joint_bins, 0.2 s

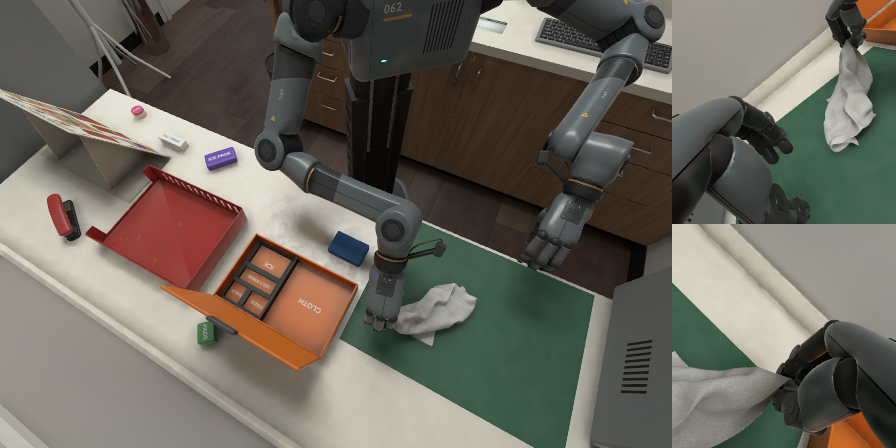R joints 26 33 -41 98 -1 -81 76, 629 -199 79, 13 -6 -99, 87 -47 14, 0, tips 18 47 119, 25 61 125, 6 58 124, -13 53 121. L joints 30 66 -47 118 52 -36 18, 574 137 135, 17 -17 -97, -72 65 -24, 47, tips 17 -15 123, 26 -78 125, 6 -78 124, -15 -78 121. Torso joints 797. Base. Camera 747 -298 800, -45 5 -89, 22 97 -5

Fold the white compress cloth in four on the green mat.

127 128 128 129 128 128 128 0 128 128 128 128 128 128 128 128 128 128 128 128 141 106 117 118 119 111 131 121 128 127 127 128 128 128 128 128 128 128 128 128 128 128 128 128
